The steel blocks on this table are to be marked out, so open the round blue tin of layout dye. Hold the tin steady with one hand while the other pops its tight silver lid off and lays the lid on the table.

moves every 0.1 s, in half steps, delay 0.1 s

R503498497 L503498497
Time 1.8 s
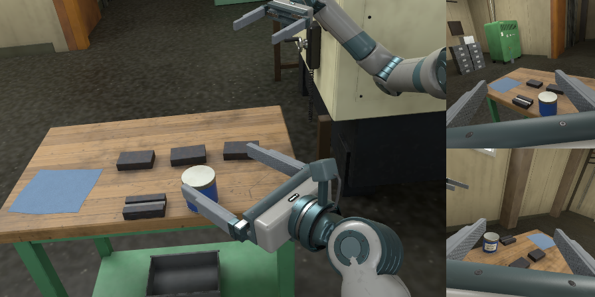C535 R508594512427507432432492573128e616646533 L484602379435507576576497565128e540641256

R493506479504498496500 L504510507499498499500
R476520451513496487500 L507528524497496497500
R460532421521494481500 L510548544494496494500
R448542401527494476500 L515564556493494493500
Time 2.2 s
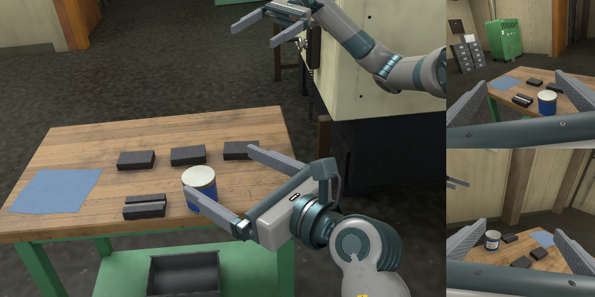C535 R505596507428513431430492571128e615644534 L485605381434509575575497566128e539642258

R445546393529494473500 L515570562493492493500
R444548389531492471500 L518574565491492494500e487560588
R447546392529492473500 L515572562491492494500e491558586
R450544397528492474500 L513570561491492492500e494552583
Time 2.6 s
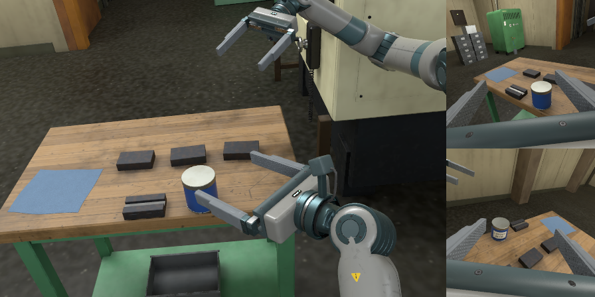C535 R495604489435535432426492566128e612628540 L487618392432515571572498569128e536651270

R454540404527494476484 L510566558493492493500e496544578
R458536414524496479500 L509560554493494493500e499538569
R460536418524496479500e433286482 L507558549493494493500
R458540417524494479500e409298458 L506558551493494493500
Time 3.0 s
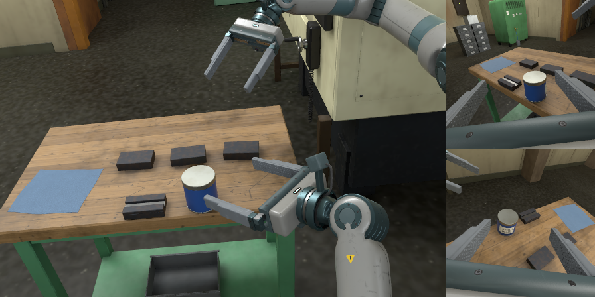C535 R487612473445554437422493562112e604595544 L488630403429521567569498573128e535660284

R453544408525494477500e381316436 L503564557493494493500
R448548401527492476500 L496570561491492494500
R447552397528492474500 L492572562491492494500
R448556396529492473500 L485572564491492494500
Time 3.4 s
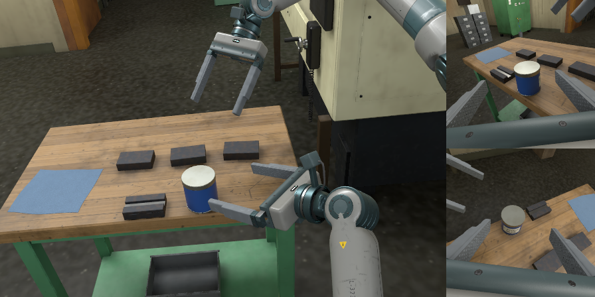C535 R479620458456571445419495558112e587562535 L488641413427527563565499576128e536666296

R450562397528494474500 L475570562493494493500
R457570410525494477500 L465562555493494493500e505514558
R467580428521496481500 L459550547494496494500
R480570455513496487500 L465534533
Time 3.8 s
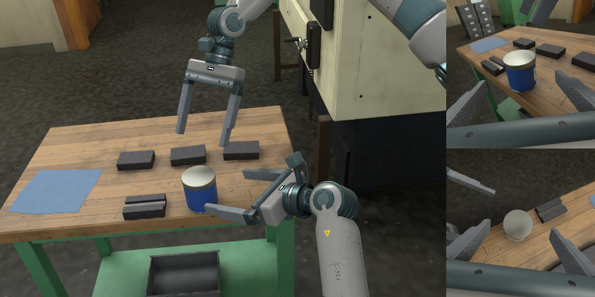C535 R470632441471585456416499554112e561544514 L483653424426533559562500578128e537669307

R491542477 L480518517499498499500
hold
R503498497501500501500 L501498499
R503496497
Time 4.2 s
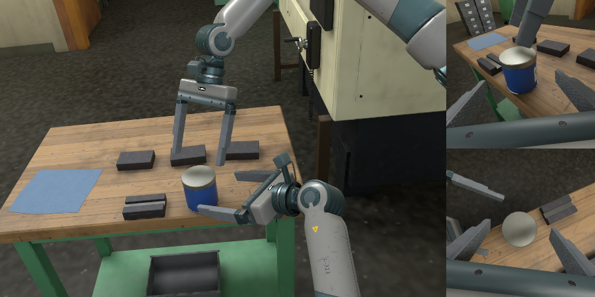C535 R468639437475588459415501553112e551544506 L479657427426534558561500579128e537670312

hold
hold
hold
hold
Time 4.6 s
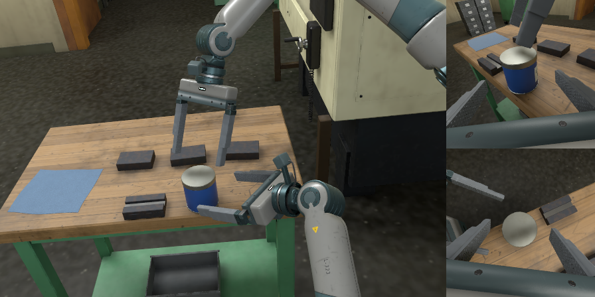C535 R468639437475588460415500553112e550543505 L479657427426534558561500579128e537670312

R504494499 L504494499
hold
hold
hold
R499520493500500500492 L478510517500500500476
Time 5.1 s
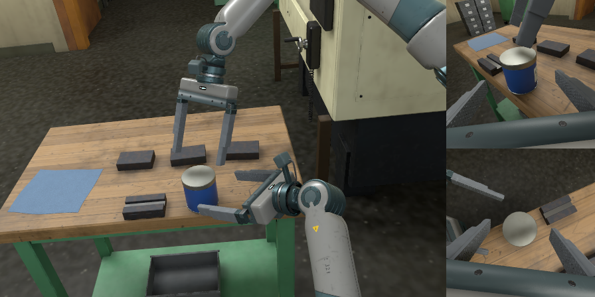C535 R468639437475588460415500553112e551543506 L479656427426534558561500579128e537669312

R496542487 L454522536
R493560485 L433532551
R491558486 L428534556
R494544489 L440528547
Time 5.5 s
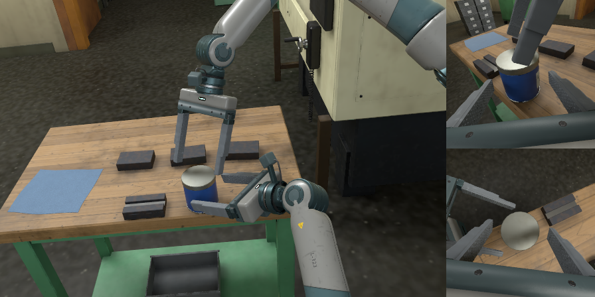C535 R467646436475588460415500553104e548545504 L471661433426534558561500579104e536668316

R497528492 L456520536e495492534
L478510517e497498520
Le499500510
R503498497 L500500500
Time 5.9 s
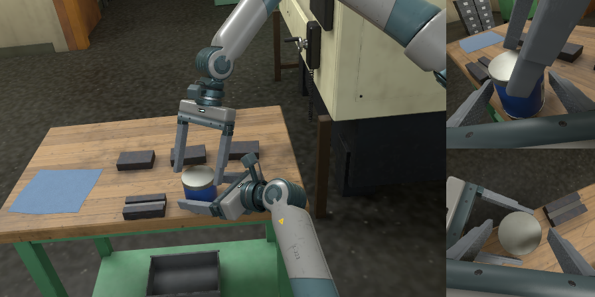C535 R466652435475588460415500553104e544548502 L463664439426534558561500579104e534666322

R503498497500500500460 L501496499500500500460
R503498497500500500460 L501498499500500500460
R501498499500500500460 L501498499500500500460
R503498497500500500490 L501498499500500500490
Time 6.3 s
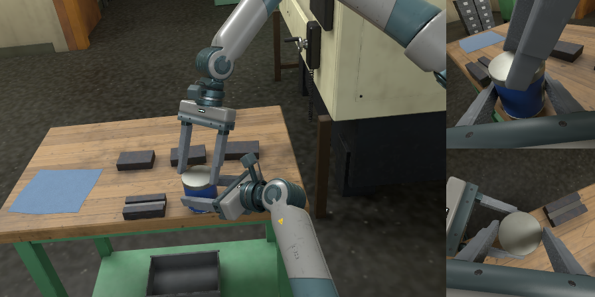C535 R466652435475588460415500553082e544548502 L463664439426534558561500579078e534666322

R503498497500500500490 L501498499500500500490
R503498497500500500490 L501498499500500500490
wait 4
R503494497 L501500499
R503490497 L501502499
R503484497
R503476497
R503468500
R503468500
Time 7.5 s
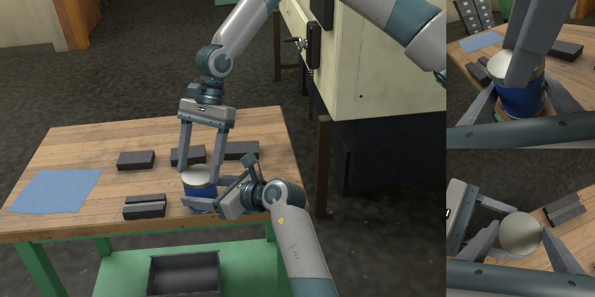C535 R466650434475588460415500553082e545547503 L463664439426534558561500579078e534666322

R501468499 L501500499
R501470499 L501498499
hold
R501488499
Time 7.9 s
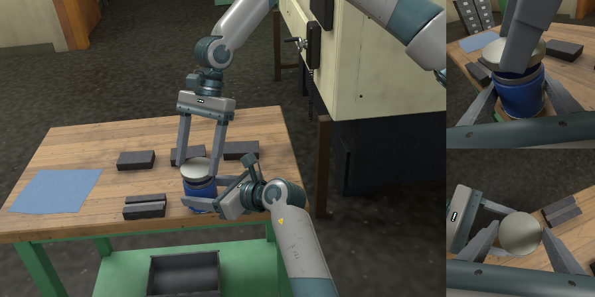C535 R466645434475588459415500553082e547545503 L463664439426534558561500579078e534666322

hold
hold
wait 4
R503500497
hold
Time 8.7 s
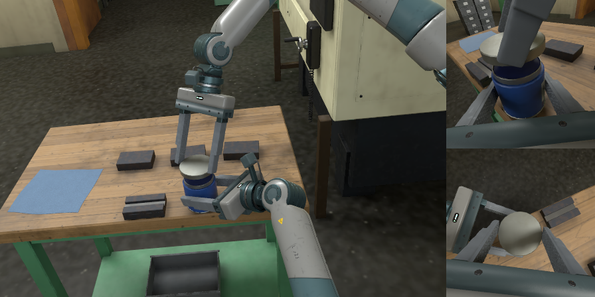C535 R466643435475588459415500553082e547545503 L463664439426534558561500579078e534666322

hold
hold
R533498518
R564498540
R592496563
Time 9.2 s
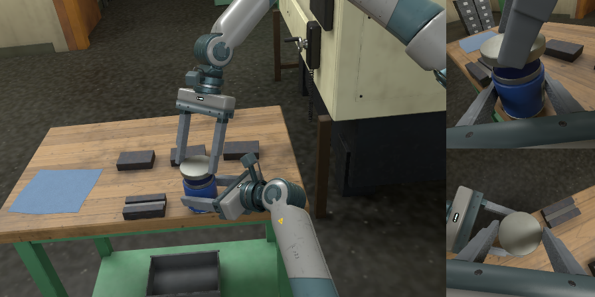C535 R466644434475588459415500553082e548545504 L463664439426534558561500579078e534666322

R607498571
R608514573
R602536567
R578572552501500499500
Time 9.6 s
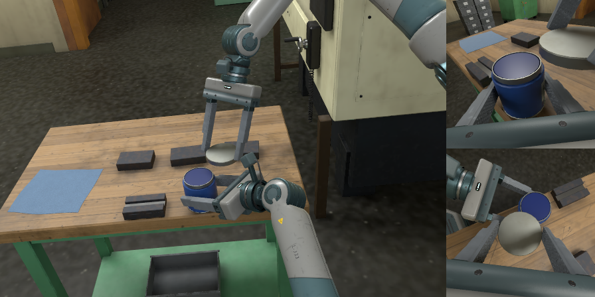C535 R484644447474587459415500553082e564544516 L463664439426534558561500579078e534666322

R553600532
R526612514
R511606503
R506578500
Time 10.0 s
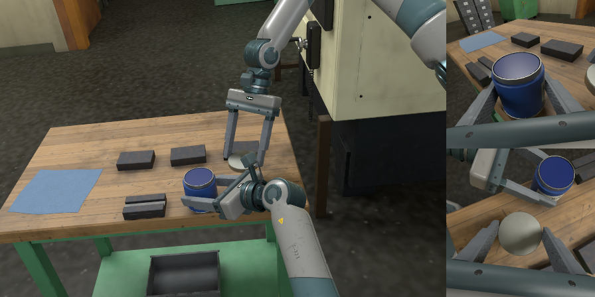C535 R494659454475588459415500553082e567550521 L463664439426534557561500579078e534666322

R503550500
R503522500
hold
hold
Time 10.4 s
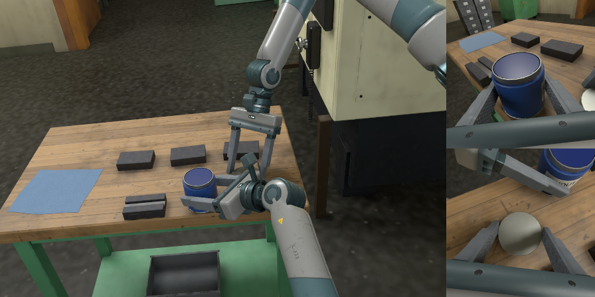C535 R494670454475588459415500553082e561553520 L463664439426534558561500579078e534666322

hold
R501500499500500500523 L501498499500500500534
hold
hold
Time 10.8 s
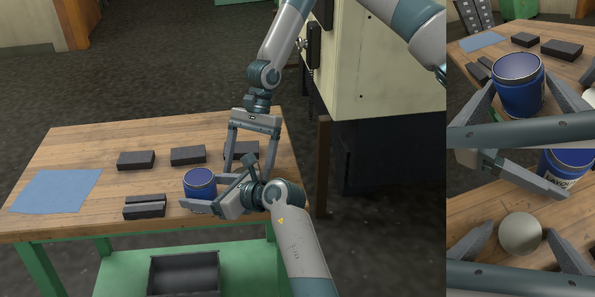C535 R495671454475588459415500553103e561553520 L463664439426535558561500579093e534666322

R503498497
R507480504 L515486487
R516448518 L539468469
R524414532 L566448447
R531390542 L586434433e507506450
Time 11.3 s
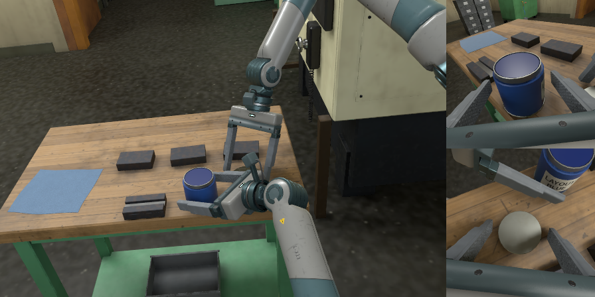C535 R495668456475588459415500553105e564553521 L465663438426535558561500579112e534666320

R534384545500500500524 L590430429500500500516e505506452
R531388545 L586434433
R524414532 L566450447
R513448518 L538470470
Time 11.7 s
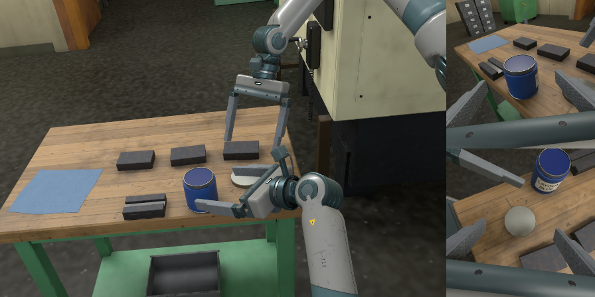C535 R500649463474587459415500553128e583552530 L480652426426534558562500579128e535667312

L514488486500500500500
R503494500
hold
hold
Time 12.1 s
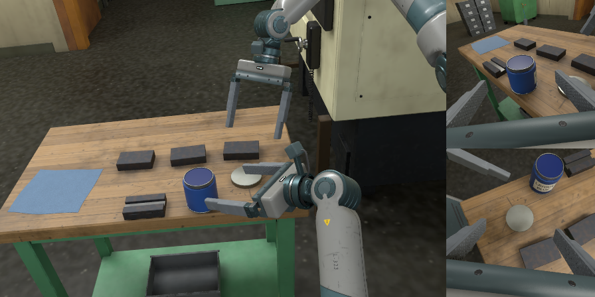C535 R501643466475588459415500553128e588552531 L484648422426535558562500579128e535667310

hold
hold
R501498499
hold
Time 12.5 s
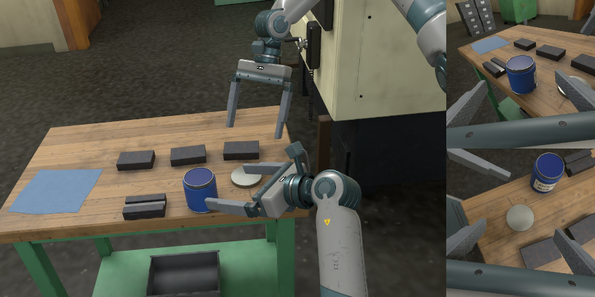C535 R502643466475588459415500553128e588551531 L484648422426535558562500579128e534667310

hold
hold
hold
hold
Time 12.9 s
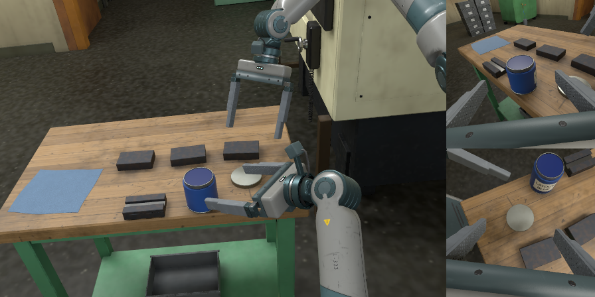C535 R502643466475588459415500553128e588552531 L484648422426535558562500579128e534667310

hold
hold
hold
hold
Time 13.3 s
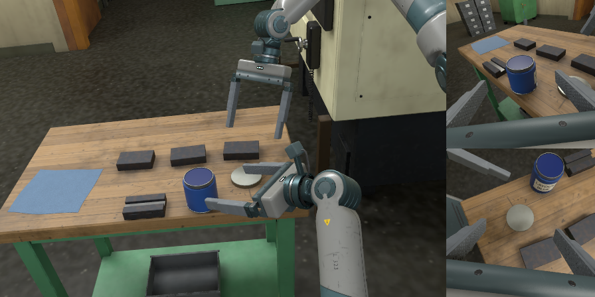C535 R502643466475588459415500553128e588552531 L484648422426535558562500579128e535667310

done
